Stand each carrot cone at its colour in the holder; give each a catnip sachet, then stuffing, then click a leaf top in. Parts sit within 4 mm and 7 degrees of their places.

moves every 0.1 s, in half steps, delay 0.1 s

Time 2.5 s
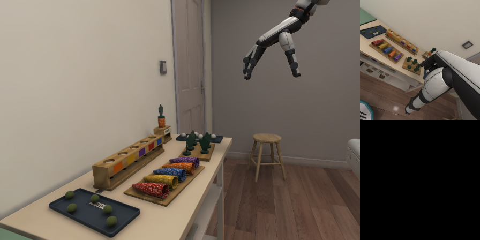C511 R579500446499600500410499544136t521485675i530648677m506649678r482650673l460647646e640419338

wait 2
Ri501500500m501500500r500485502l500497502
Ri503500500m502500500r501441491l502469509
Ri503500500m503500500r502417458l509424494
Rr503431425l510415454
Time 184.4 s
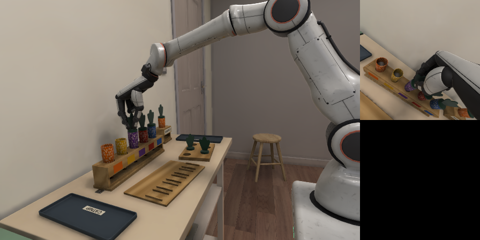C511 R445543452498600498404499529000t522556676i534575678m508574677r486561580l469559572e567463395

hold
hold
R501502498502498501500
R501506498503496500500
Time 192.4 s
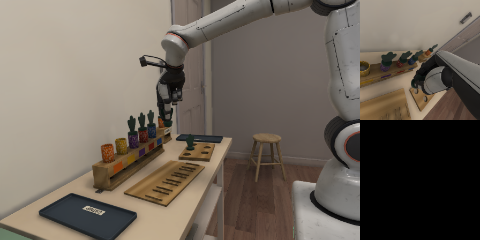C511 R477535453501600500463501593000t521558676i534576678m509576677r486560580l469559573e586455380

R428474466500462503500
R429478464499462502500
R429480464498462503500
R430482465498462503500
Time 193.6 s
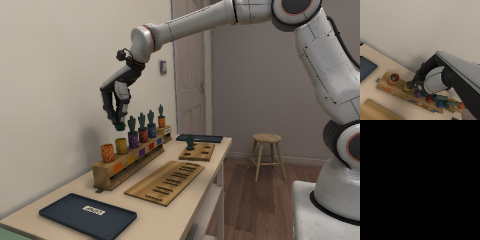C511 R438536434501600500408500539000t521558676i534576678m509576677r485561579l469560573e567462387

R503524502
hold
hold
R503504500498502503500
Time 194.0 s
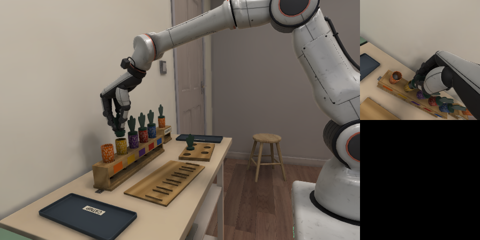C511 R438540434500600500407500537000t521558676i534576678m509576677r485561579l469560573e567462388

R503512500495504503500
R504516501
R503518502499502502500
R503520500
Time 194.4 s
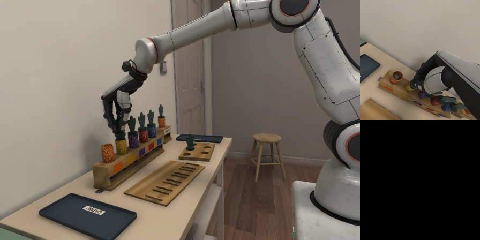C511 R439543434498600497408499539000t521558676i534576678m509576677r485561579l469560573e567462388

R503518500t503524491i497487495
R504514501
R504514501
R503516500
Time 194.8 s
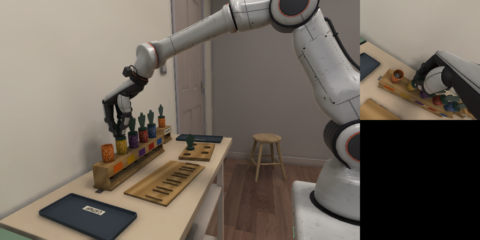C511 R439546434497600497408499539000t521558676i534576678m509576677r485561579l469560573e567462388

R503522500
hold
R503518500t503526490i497488495m498489495
R503510500
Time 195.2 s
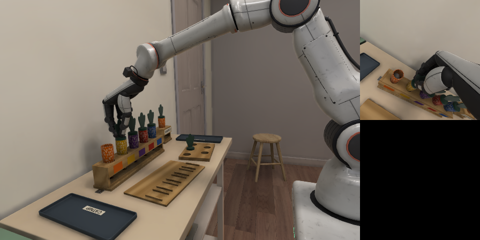C511 R439546434497600498408499539000t521558676i534576678m509576677r485561579l469560573e566462388

R503498500
R503488500
R503478500
R503480500
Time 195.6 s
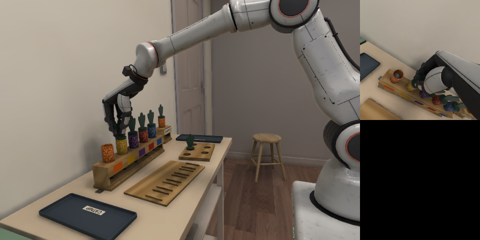C511 R439544434498600497408499539000t521558676i534576678m508576677r485561579l469560573e567462388

hold
hold
R503504500
R503508500
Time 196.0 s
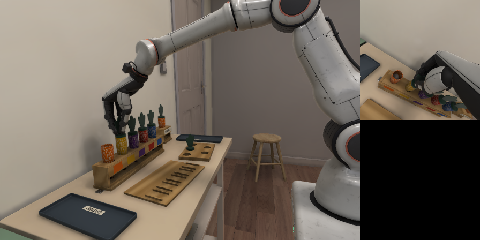C511 R439543434498600497408499539000t521558676i534576678m508576677r485561579l469560573e567462388

R501510498
R503510500
R503506500
hold
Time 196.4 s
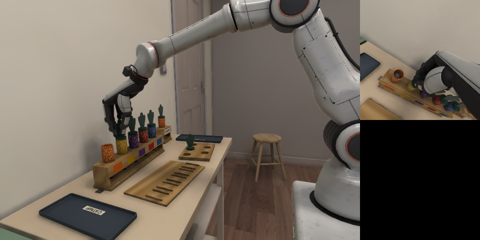C511 R439545434498600497408499539000t521558676i534576678m508576677r485561579l469560573e567462388

hold
R502500501t501513495i498494497m500494497
Rt500500501i500499500m500499500
Rt500499500i500501500m500501500
Rt500499500i500501500m500502500
